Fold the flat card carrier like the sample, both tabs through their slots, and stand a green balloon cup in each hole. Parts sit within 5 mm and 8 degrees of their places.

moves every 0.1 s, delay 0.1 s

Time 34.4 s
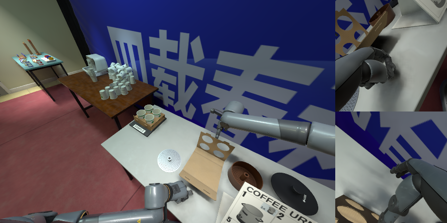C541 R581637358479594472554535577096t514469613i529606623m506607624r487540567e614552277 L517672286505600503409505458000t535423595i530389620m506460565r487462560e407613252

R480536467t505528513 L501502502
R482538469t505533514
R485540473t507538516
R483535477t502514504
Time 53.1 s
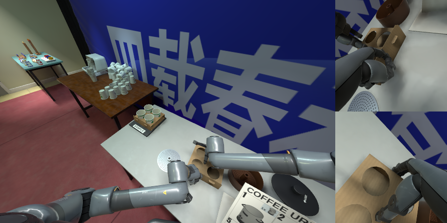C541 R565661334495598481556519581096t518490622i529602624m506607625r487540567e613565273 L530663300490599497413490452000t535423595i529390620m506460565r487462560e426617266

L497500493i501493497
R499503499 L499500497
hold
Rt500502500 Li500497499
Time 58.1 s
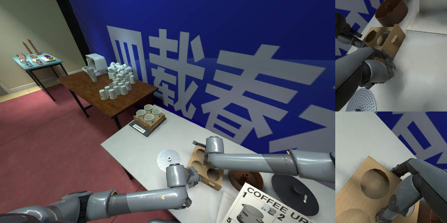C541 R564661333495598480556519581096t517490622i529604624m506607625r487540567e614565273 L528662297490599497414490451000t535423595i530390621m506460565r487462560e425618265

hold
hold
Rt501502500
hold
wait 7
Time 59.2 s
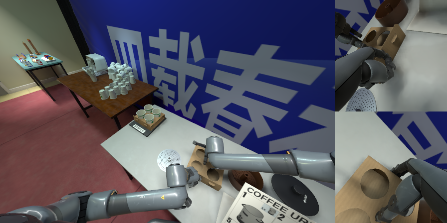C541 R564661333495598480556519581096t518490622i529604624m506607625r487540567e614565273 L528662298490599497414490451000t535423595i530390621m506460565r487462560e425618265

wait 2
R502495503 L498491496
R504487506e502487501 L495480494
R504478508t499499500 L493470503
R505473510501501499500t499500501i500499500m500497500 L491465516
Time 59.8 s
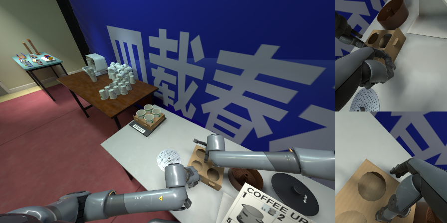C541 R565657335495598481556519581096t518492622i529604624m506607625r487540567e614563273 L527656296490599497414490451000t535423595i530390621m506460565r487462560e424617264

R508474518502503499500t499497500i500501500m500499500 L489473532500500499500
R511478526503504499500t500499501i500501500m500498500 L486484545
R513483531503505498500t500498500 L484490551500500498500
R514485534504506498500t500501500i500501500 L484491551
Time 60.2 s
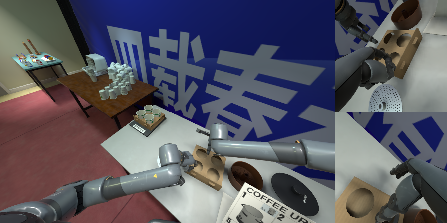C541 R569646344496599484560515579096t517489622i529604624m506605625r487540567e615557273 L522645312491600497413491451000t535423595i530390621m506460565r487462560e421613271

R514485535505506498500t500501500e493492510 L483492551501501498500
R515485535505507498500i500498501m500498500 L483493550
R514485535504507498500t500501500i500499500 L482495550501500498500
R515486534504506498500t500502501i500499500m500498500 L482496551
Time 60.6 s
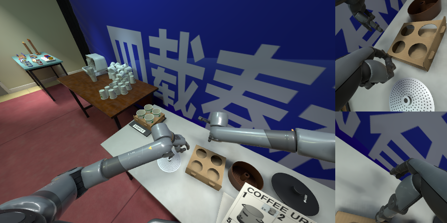C541 R576639359497600491568509573096t517490623i529602625m506604625r487540567e612555278 L514641334494600498413494452000t535423595i530390621m506460565r487462560e419607279

R514485534505506498500 L482498551501500498500
R514486534505506498500i500499500m500498500 L482499551501500498500
R512488529504505498500e488496512 L481500551501500498500
R509491522503504499500m500499500 L481501550501500498500
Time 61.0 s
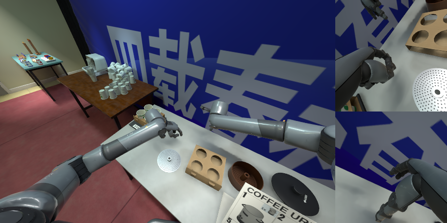C541 R582632374499600497574503567093t517492623i529601625m506602625r487540567e607555283 L506640357497600499413497452000t535423595i530390621m506460565r487462560e419601287

R505495512502503499500 L483501544501500498500
R502499503 L486501535
R500501500501500500500 L492500520
hold
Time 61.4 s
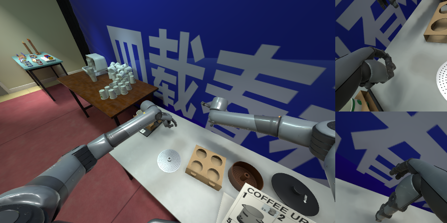C541 R584630379500600499577500564093t517492623i529601625m506601625r487540567e604555285 L499640374500600499412499452000t535423595i530390621m506460565r487462560e422596294

R500501499
hold
hold
L499502500 B500500499
R501501499 L498501500 B500500498
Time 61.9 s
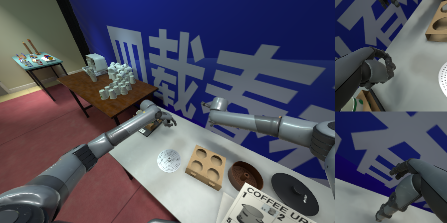C541 R584630379500600500577500564093t517492623i529601625m506601625r487540567e604555285 L499640375500600500412500452000t535423595i530390621m506460565r487462560e423595295

R502501499 B500500496
R503501498 L498501499500499499500 B500500495
R504501498500501500500 L497501499 B500500493
R504501498 L496501499500499500500 B501500492
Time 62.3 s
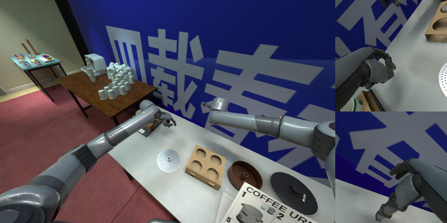C541 R585630378500600500577500564093t517492623i529601625m506601625r487540567e604555285 L498640375500600500413500451000t535423595i530390621m506460565r487462560e422596294

R503500498 L494501500 B501500491
R503501499 L492501500500499500500 B500500491
R503501499500501500500 L491501499500498500500 B500500490
R502500498 L489501498500498500500 B501500488
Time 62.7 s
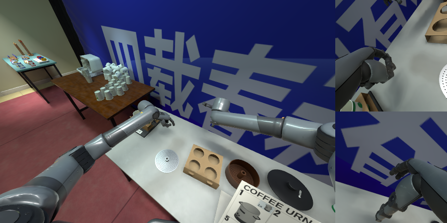C541 R586630378500600500577500564093t517492623i529601625m506601625r487540567e605555284 L496640375500600500413500450000t535423595i530390621m506460565r487462560e420596293

R502501498 L488501498500498500500 B501500487
R503502499 L488501499500498500500 B501500486
R503501499 L486501499500497500500 B501500485
R503500498500501500500 L485501498500497500500 B501500484
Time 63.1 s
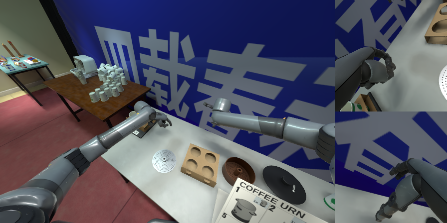C541 R587630377500600500578500563093t517492623i529601625m506601625r487540567e606555284 L491640374500600500415500447000t535423595i530390621m506460565r487462560e417596291

R503501498 L484501497500497500500 B501500483
R502501498 L482501497500497500500 B501500482
R502501499 L482501497500497500500 B501500481
R503501499 L481502496499497500500 B501500480
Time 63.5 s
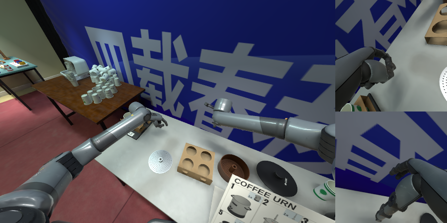C541 R589630376500600500578500562093t517492623i529601625m506601625r487540567e607554283 L483640373500600500418501443000t535423595i530390621m506460565r487462560e412596287

L481501496499497500500 B501500480
R502501499500501500500 L479501496500496501500 B501500479
R501501499 L478501495500496500500 B501500479
R501501499 L477501494500496500500 B502500478
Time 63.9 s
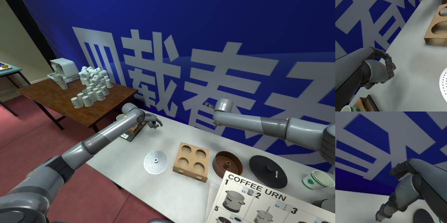C541 R590630376500600500579500562093t517492623i529601625m506601625r487540567e607554283 L474640371500600500421500439000t535423595i530390621m506460565r487462560e406596283

R501501499 L477501494500496500500 B502500477
R502501499 L477501494500495500500 B501500476
R502501499 L477501493500495500500e484493487 B501500476
L475501492500496500500 B502500477
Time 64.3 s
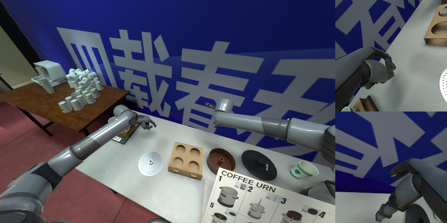C541 R590630376500600500579500562093t517492623i529601625m506601625r487540567e608554282 L464640369500600500425500433000t535423595i530390621m506460565r487462560e400595277

R500501499 L474501492500496500500 B502500476
L475502491499495500500 B501500476
R501501500 L476501491499495500500 B501500475
L476500490500495500500 B502500476
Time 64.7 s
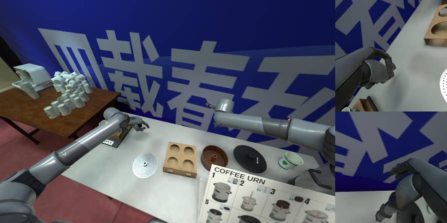C541 R590630375500600500579500562093t517492623i529601625m506601625r487540567e608554282 L453640365500600500430500428000t535423595i530390621m506460565r487462560e393592270

R501501499 L475501490500495500500 B502500476
L475502490500495500500 B501500476
R500501500 L475502489500495500500 B501500475
L476501488500496500500 B501500476
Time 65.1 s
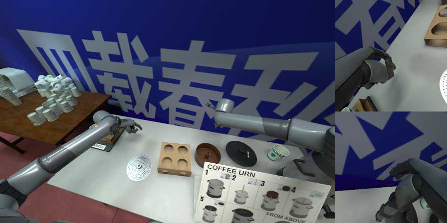C541 R591630375500600500579500562093t517492623i529601625m506601625r487540567e608554282 L442640361500600500436500423000t535423595i530390621m506460565r487462560e388590262

L477501488500496501500 B502500476
L477501487499495501500 B502500477
R499501501 L477501488499495500500 B501500477
L478501487500495500500 B501500477
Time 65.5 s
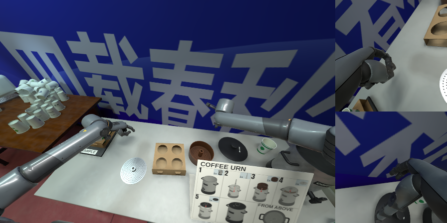C541 R591630375500600500579500562093t517492623i529601625m506601625r487540567e608554282 L431640355500600500442500419000t535423595i530390621m506460565r487462560e383586254

R498500500 L478501486500496500500 B501500478
L479501487500496500500 B501500479
R498502501 L480501487500496500500 B501500480
L481501487500496500500 B502500480
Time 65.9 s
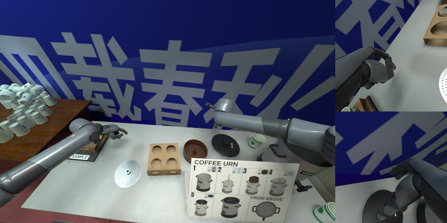C541 R590630376500600500579500562093t517492623i529601625m506601625r487540567e608554282 L421640350500600500447500415000t535423595i530390621m506460565r487462560e380582246

R499501501 L481501488500496500500 B502500480
R499501501 L482502488500496500500 B501500481
R498501501 L483502488499496500500 B501500482
R497500501500499500500 L484501487499496500500 B501500484
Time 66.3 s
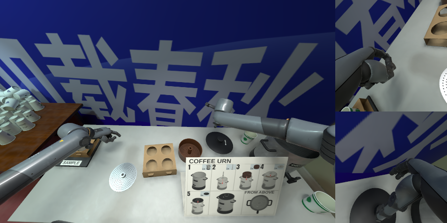C541 R590630376500600500579500562093t517492623i529601625m506601625r487540567e607555282 L413640344500600500453500412000t535423595i530390621m506460565r487462560e378579237

R497500502 L484501488500496500500 B501500485
R497501502 L485501489500497500500 B501500486
R497501501 L487501489500497500500 B501500486
R498501501 L489501490500497500500 B500500487
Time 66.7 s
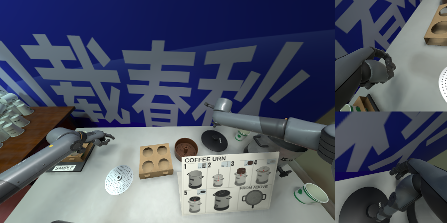C541 R588630377500600500578500562093t517492623i529601625m506601625r487540567e606555283 L406640338500600500458500409000t535423595i530390621m506460565r487462560e378577231

R498501501500499500500 L489501490500497500500 B500500488
R497501501 L489501491 B501500490
R497501501 L490502492500498500500 B501500491
R496501502 L491502493499498500500 B500500492
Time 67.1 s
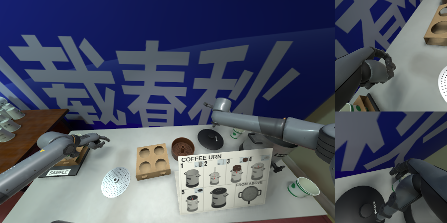C541 R587630377500600500578500563093t517492623i529601625m506601625r487540567e606555284 L401640334500600500461500408000t535423595i530390621m506460565r487462560e378576226

R497501502500499500500 L493501493500498500500 B500500493
R497501502 L494501493500498500500 B501500495
R497501502 L495501494 B501500496
R497501502 L496501497500499501500
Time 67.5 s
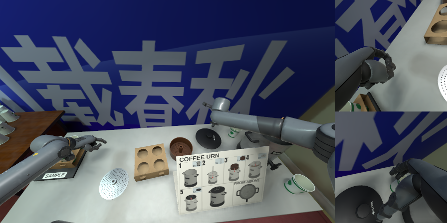C541 R586630378500600500577500564093t517492623i529601625m506601625r487540567e605555285 L397640331501600500465500406000t535423595i530390621m506460565r487462560e379575222

R497501502500499500500 L496501498 B500500498
R497501501 L497501497500499500500
R497501501
R497501501 L499501499
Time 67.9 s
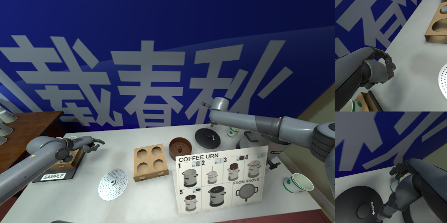C541 R585630379500600500577500564093t517492623i529601625m506601625r487540567e604556285 L395640329500600500466500406000t535423595i530390621m506460565r487462560e379575220

hold
L499501499
R499501500
hold
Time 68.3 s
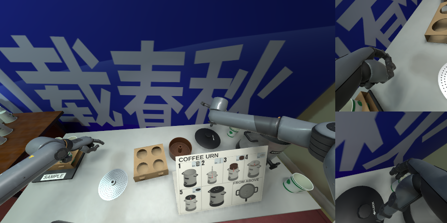C541 R584630379500600500577500564093t517492623i529601625m506601625r487540567e604556285 L395640329500600500466500406000t535423595i530390621m506460565r487462560e379574220

hold
hold
R510497501500501500500
R521494501500503500500
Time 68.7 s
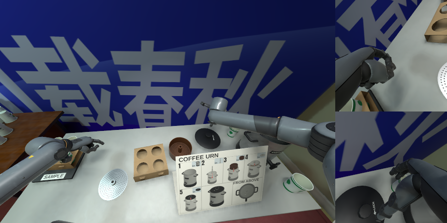C541 R584630379500600500577500564093t517492623i529601625m506601625r487540567e604556285 L395640329500600500466500406000t535423595i530390621m506460565r487462560e379574220

R533501502500505500500
R542510503500506500500
R546512503500508500500
R547509503500510500500e502502497
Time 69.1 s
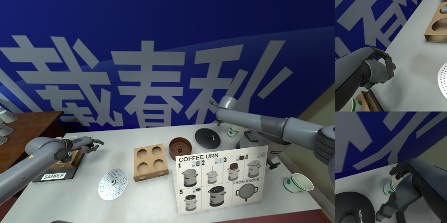C541 R600631380500600500582501558093t517492623i529601625m506601625r487540567e606556283 L395640329500600500466500406000t535423595i530390621m506460565r487462560e379574220

R547506503501509500500e501500500
R545505503501507499500
R536510502500504499500
R524515501500503500500
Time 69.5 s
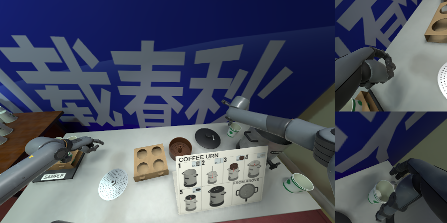C541 R620634381500600500588500547093t517492623i529601625m506601625r487540567e606558283 L395640329500600500466500406000t535423595i530390621m506460565r487462560e379574220

R512511501
R503504501
hold
hold
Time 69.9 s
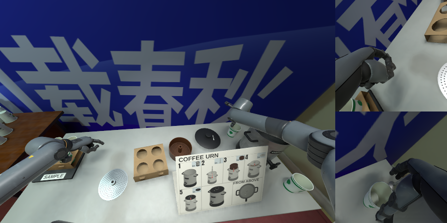C541 R624637382499600500589500546093t517492623i529601625m506601625r487540567e605561283 L395640329500600500466500406000t535423595i530390621m506460565r487462560e379574220

hold
hold
R501501500
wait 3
R500512501
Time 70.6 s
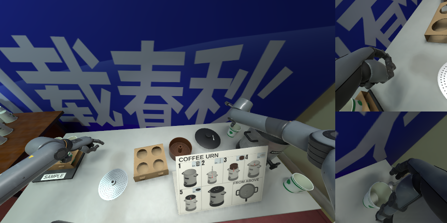C541 R624637382500600500589500546093t517492623i529601625m506601625r487540567e605561284 L395640329500600500466500406000t535423595i530390621m506460565r487462560e379574220

R499522501
R499525501
R500521501
R500513500
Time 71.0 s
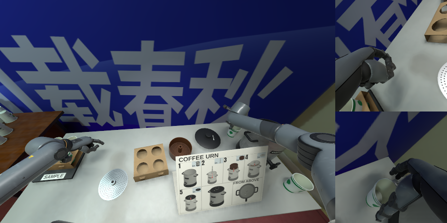C541 R624645382500600500589500546093t517492623i529601625m506601625r487540567e602565285 L395640329500600500466500406000t535423595i530390621m506460565r487462560e379574219

hold
hold
Rt500503500i500497500m500497500
Rt500508500i499492500m500492500
R500501500t500512500i499489500m500488500
